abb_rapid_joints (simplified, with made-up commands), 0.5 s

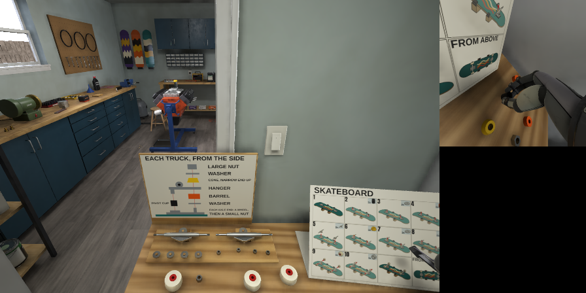R joints 92 69 57 50 -109 -58 86, 448 -643 46, 1 0 -100, -1 -100 0, 8, tips 13 30 104, 20 51 105, 5 50 106, -8 34 50. Torso joints 787. Base. Head 0 25. Camera 142 -3 672, 90 0 -43, 0 -100 0
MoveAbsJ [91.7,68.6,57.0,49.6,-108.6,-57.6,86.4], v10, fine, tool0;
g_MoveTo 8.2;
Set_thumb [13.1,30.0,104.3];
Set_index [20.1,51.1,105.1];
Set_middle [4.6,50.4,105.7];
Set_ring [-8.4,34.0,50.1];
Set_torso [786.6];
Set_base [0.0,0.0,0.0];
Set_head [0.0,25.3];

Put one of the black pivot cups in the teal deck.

MoveAbsJ [94.8,71.9,56.5,55.5,-111.8,-58.0,86.1], v50, fine, tool0;
g_MoveTo 0.0;
Set_thumb [13.3,41.3,100.4];
Set_index [19.2,45.7,103.6];
Set_middle [4.5,42.9,102.7];
Set_ring [-8.4,35.0,47.3];
Set_base [-0.1,0.2,0.0];
